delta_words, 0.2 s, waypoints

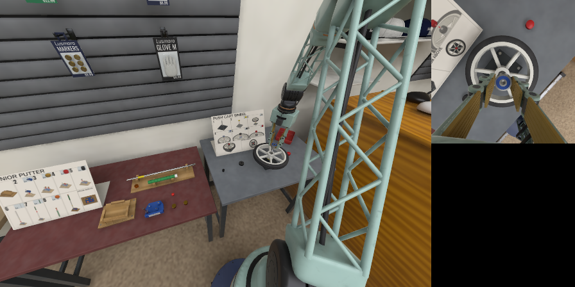R 385 613 705, 2 100 0, 74 -1 -67, 39. Camera 798, 0 66 75, 100 0 0

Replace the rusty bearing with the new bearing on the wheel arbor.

R left 1 down 2 tipleft 1 close 39
